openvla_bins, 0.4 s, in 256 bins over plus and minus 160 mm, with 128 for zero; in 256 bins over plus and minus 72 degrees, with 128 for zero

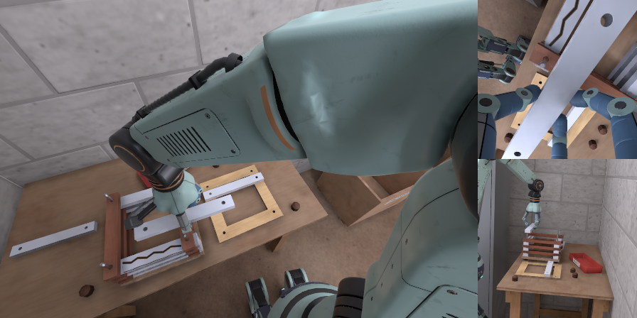R -131 131 478, 0 63 78, -35 -73 59, 33, tips 0 -30 146, 17 14 144, -17 14 144. Base. Head -13 53. Camera 681, 0 -61 -80

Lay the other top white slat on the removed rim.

192 95 156 128 128 127 34 128 128 128 128 128 128 128 128 128 128 128 128 128 128
